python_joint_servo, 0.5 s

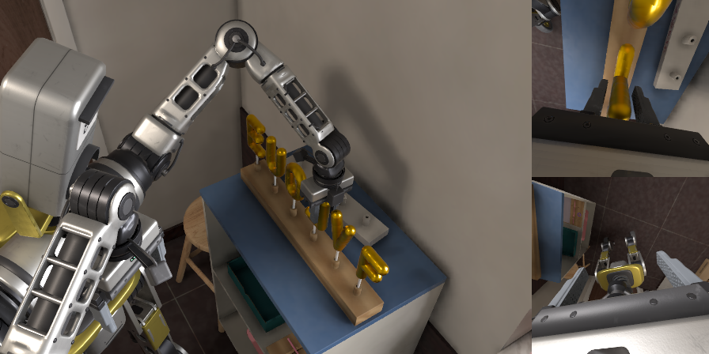R joints 121 23 -64 104 -49 115 -83, 271 -69 452, 0 0 -100, 0 -100 0, 110. L joints -23 128 -3 106 121 -56 161, 379 421 170, -1 0 -100, 53 85 0, 40. Torso joints 482. Base. Camera 643 -347 1144, -33 60 -73, 88 47 0
right.servo_j([2.107, 0.409, -1.123, 1.818, -0.860, 2.008, -1.450])
right.gripper.move(0.110)
left.servo_j([-0.405, 2.226, -0.050, 1.847, 2.105, -0.976, 2.818])
left.gripper.move(0.040)
torso.move(0.482)
base.move(0.000, 0.000, 0.000)

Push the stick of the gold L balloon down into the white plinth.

left.servo_j([-0.406, 2.226, -0.050, 1.848, 2.104, -0.974, 2.819])
left.gripper.move(0.000)
